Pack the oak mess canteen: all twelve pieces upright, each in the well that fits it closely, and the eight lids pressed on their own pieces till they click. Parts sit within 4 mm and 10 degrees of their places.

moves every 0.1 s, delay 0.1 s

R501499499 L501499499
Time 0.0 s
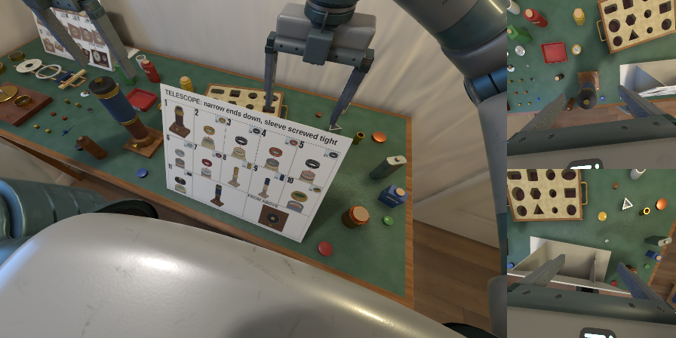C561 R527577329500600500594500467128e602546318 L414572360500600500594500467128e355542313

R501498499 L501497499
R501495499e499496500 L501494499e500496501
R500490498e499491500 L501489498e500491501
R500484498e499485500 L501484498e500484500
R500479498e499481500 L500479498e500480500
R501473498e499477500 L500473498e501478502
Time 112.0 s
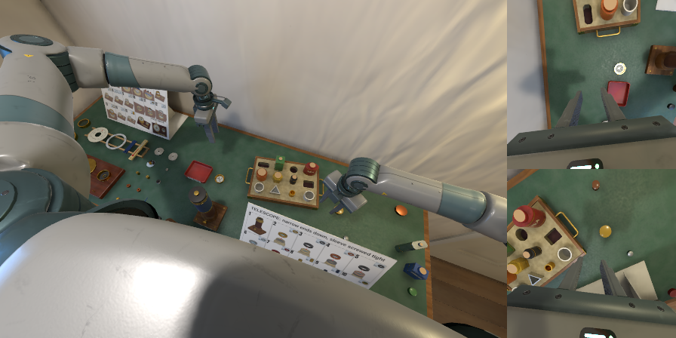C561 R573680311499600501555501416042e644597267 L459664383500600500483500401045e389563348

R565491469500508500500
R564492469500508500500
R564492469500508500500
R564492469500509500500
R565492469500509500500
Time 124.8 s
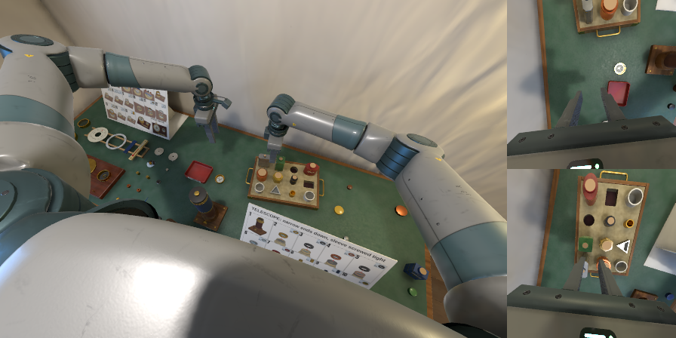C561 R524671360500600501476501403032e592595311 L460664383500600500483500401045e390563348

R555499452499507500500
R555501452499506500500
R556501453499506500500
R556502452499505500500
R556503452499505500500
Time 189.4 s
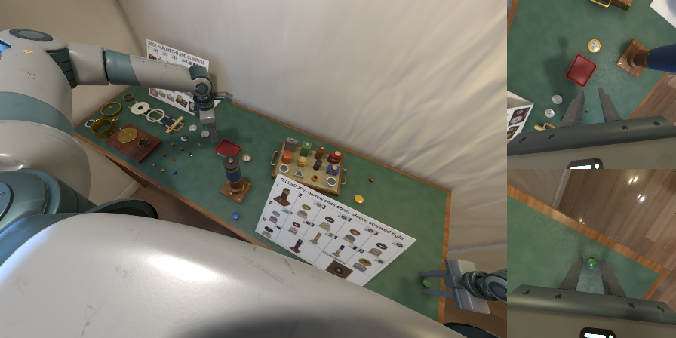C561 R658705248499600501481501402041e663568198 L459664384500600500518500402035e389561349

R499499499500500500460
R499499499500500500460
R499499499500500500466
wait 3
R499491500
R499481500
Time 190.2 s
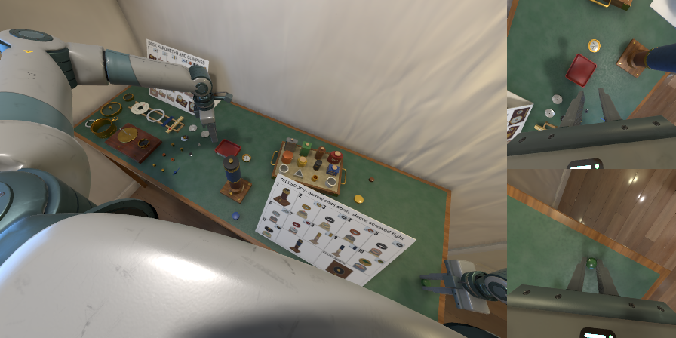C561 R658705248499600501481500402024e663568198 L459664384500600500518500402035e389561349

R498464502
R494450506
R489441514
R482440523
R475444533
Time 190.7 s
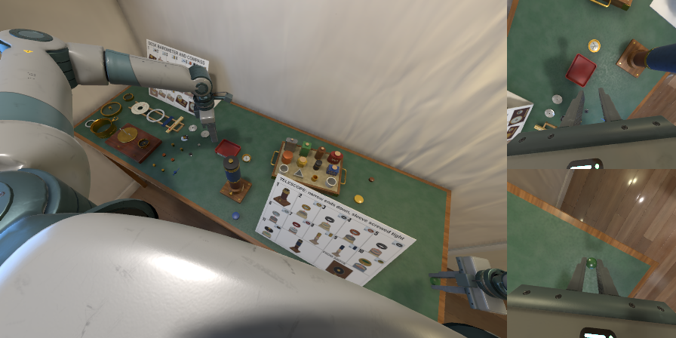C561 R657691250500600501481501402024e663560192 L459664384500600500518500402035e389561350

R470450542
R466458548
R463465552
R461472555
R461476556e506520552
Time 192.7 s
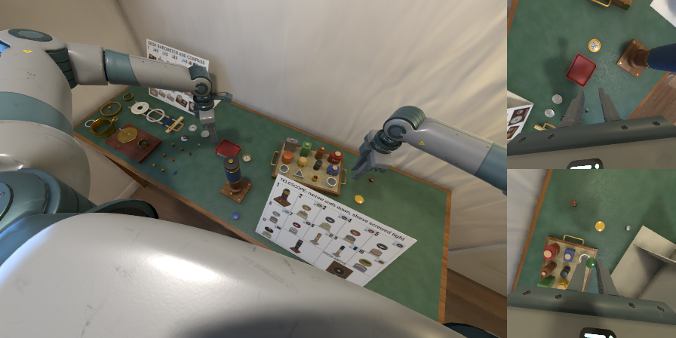C561 R595661339499600500481500402024e647581273 L459664383500600500518500402035e389561349

R459504558 L500499499
R459505558
R460506558
R460508558
R461509556
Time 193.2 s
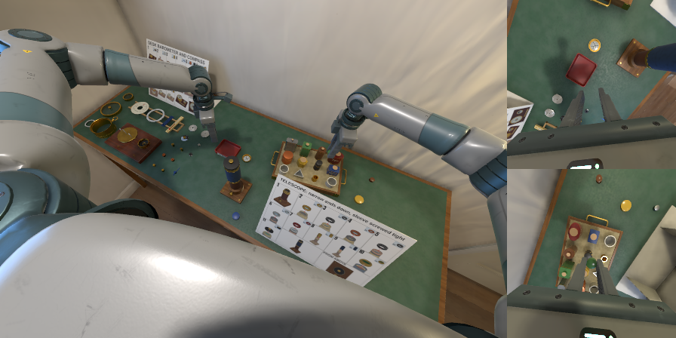C561 R578664364499600499481499402024e627584295 L459664383500600500518500402035e390561349

R466509550
R472509541
R482510527
R491511514
R498510505
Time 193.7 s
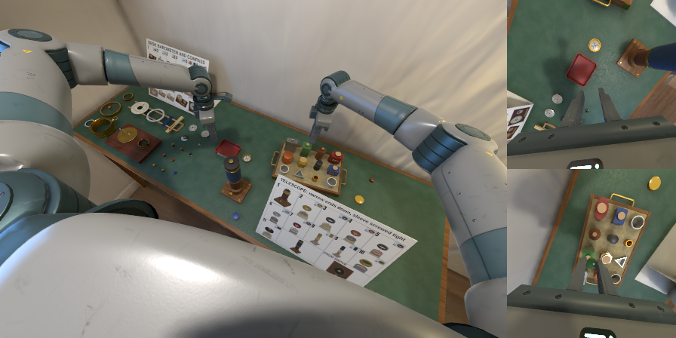C561 R564668383499600499481499402024e605585309 L460664383500600500518500402035e390561348

hold
hold
hold
hold
hold
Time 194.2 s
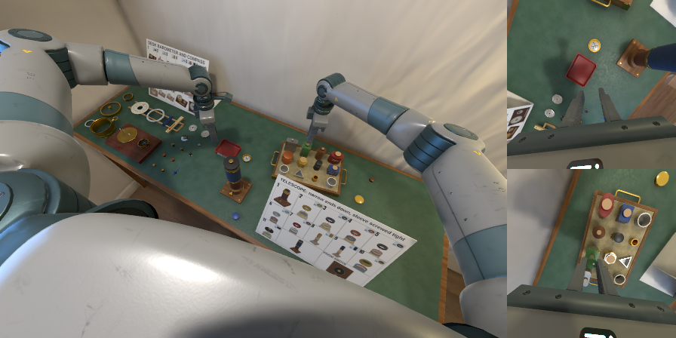C561 R563671385499600500481500402024e603586310 L460664383500600500518500402035e390561348

hold
R502499497
hold
hold
hold
R501499498
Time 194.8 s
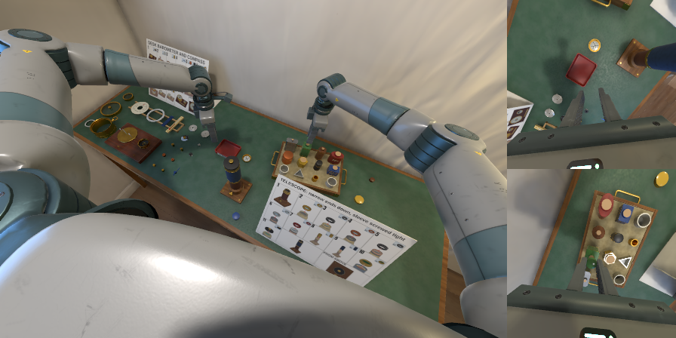C561 R564671385499600500481500402024e603586310 L460664383500600500518500402035e390561348

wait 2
R500506498
R500512499
R500517499
R500517499
R500514498
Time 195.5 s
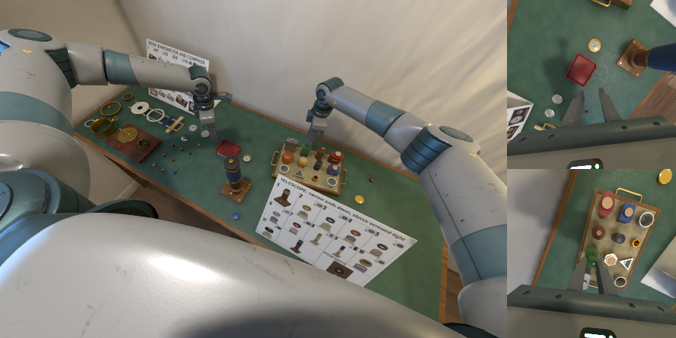C561 R564675385499600500481500402024e602588310 L460664383500600500518500402035e390561348

R500511498
R500508499
R501506499
R501504499
hold
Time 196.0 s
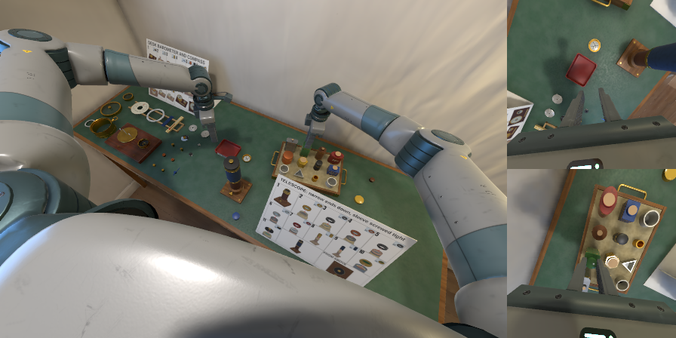C561 R564679385499600500481500402024e600590310 L460664383500600500518500402035e390561348

R500500498
hold
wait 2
R501502499
R501505499
R500507498
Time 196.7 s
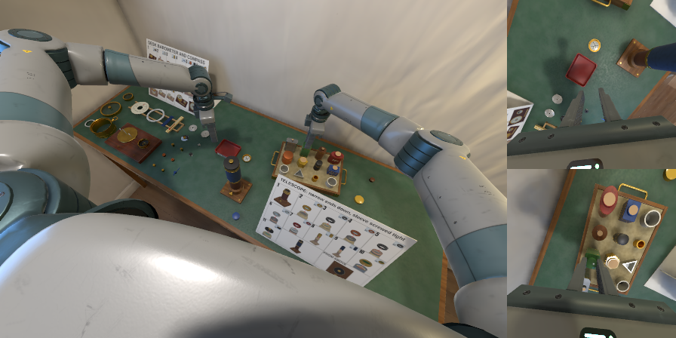C561 R564681385499600500481500402024e600591309 L460664383500600500518500402035e390561348

R500506498
hold
hold
R500500498
R500496498
R500492498
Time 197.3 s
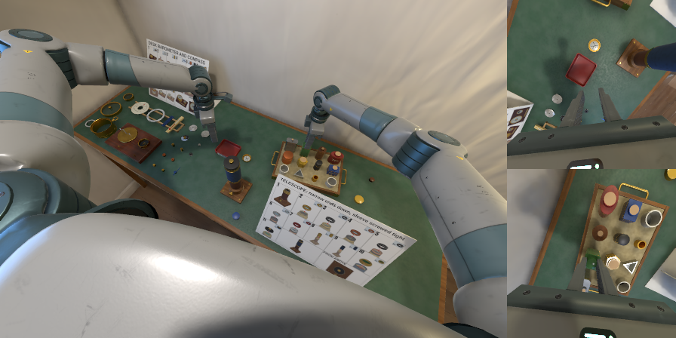C561 R564681385500600501481501402024e599591310 L460664383500600500518500402035e390561349

R500489498
R500488498
hold
hold
hold
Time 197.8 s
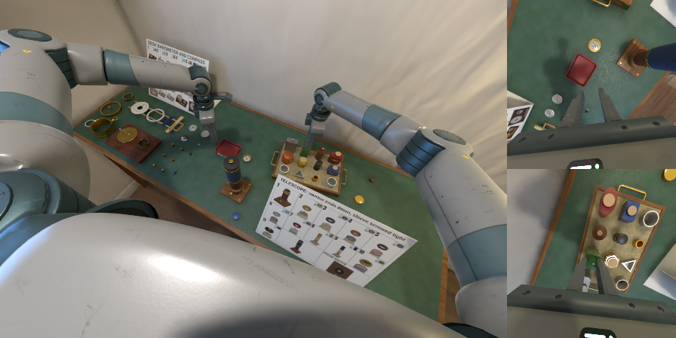C561 R564678385499600501481501402024e601590309 L460664383500600500518500402035e390561348

hold
R501503498
R501506498500500500510
R501506498500500500508
hold
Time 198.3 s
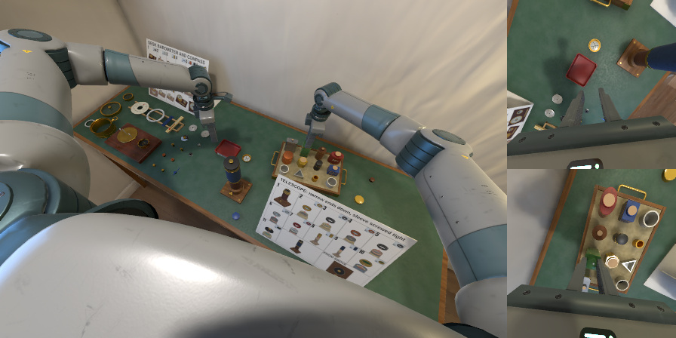C561 R564679385499600500481500402034e600590309 L460664383500600500518500402035e390561348

hold
hold
hold
R500492498
R501485498
R506478496
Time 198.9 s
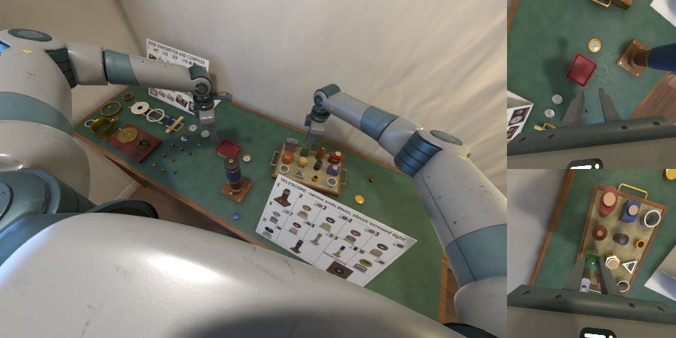C561 R564680385499600500481500402032e600591309 L460664383500600500518500402035e390561348

R513477493
R529482486
R544488479
R557494474
R562499472
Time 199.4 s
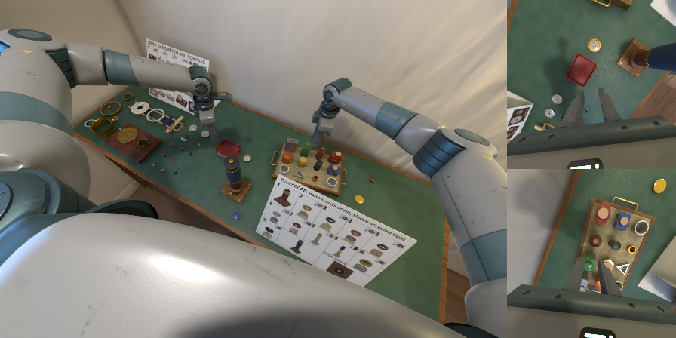C561 R571673381500600501481501402032e610587306 L460664383500600500518500402035e390561348

R564504471
R564507470500500500506
R564509470
R564511471
R564514471
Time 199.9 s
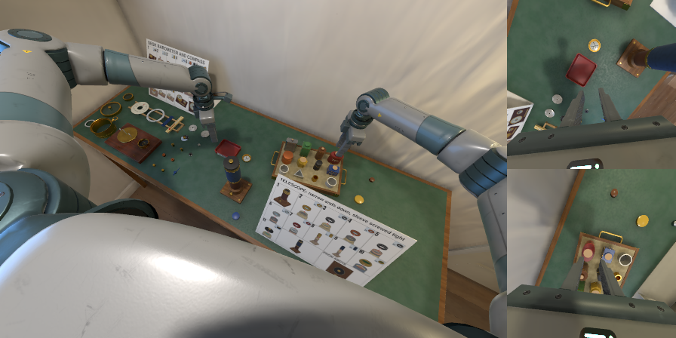C561 R597674370500600501481501402038e629586293 L459664383500600500518500402035e390561348

R564516471
R563519472
R562521472
R559526473
R556529475
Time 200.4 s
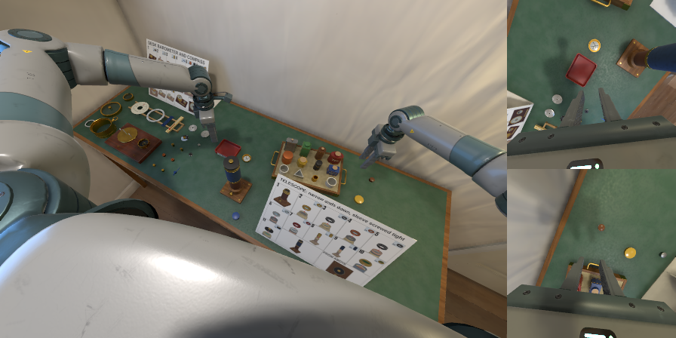C561 R623682359499600501481501402038e640587279 L459664383500600500518500402035e389561349

R545533479
R533534485
R518529491
R508522495
R502513498
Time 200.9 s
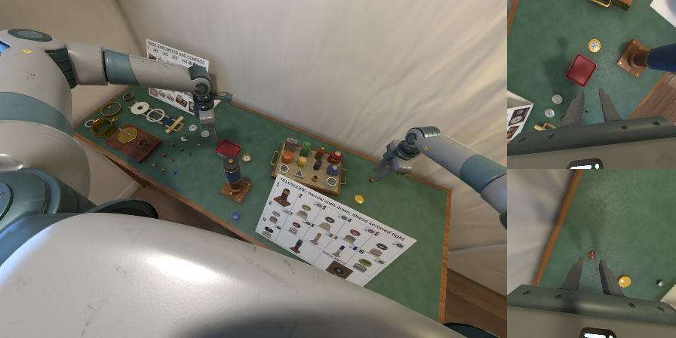C561 R640695352499600500481500402038e642592273 L459664383500600500518500402035e389561349

hold
R500502499
hold
hold
hold
